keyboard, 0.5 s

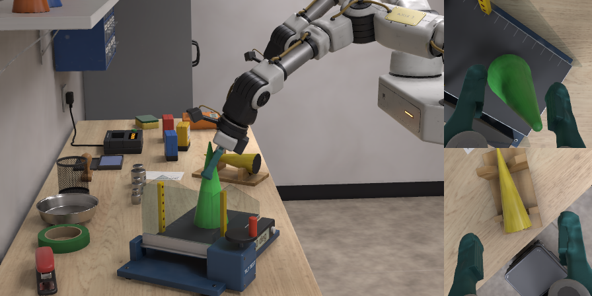R 92 422 1981, -39 90 16, 46 4 89, 69. L -30 464 1492, -46 88 5, 10 0 100, 55. Camera 645, 0 27 96, 100 1 0

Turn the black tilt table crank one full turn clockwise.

L> d11 r21 s1
